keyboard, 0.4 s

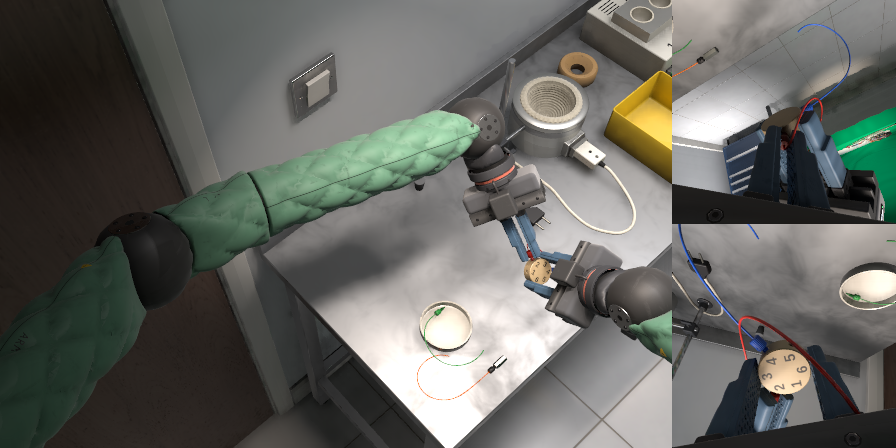R 254 1006 533, -41 70 59, -51 36 -78, 39. L 235 984 559, 41 70 -59, 89 -45 8, 7. Camera 1190, -5 85 53, 100 6 0

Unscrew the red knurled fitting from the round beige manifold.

R> x10 L> a1 s1 k19 q33 j28 x7
